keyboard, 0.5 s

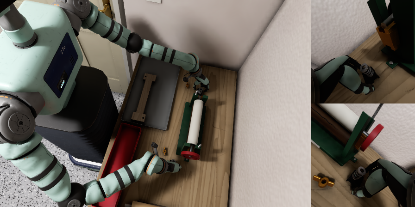R 95 992 161, 3 99 15, 97 0 -23, 28, tips 13 11 105, 12 67 106, 5 36 60. L 266 993 575, -5 99 -14, -97 -1 23, 28, tips 12 -11 105, 13 -67 105, 5 -37 60. Base. Camera 1795, 2 90 44, 100 -2 0

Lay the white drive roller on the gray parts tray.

R> d1 r52 w1 z13 thumb 0 -7 0 index 0 8 0 middle 0 0 1 L> r55 s2 z12 thumb 0 7 0 index 0 -7 0 middle 0 0 1
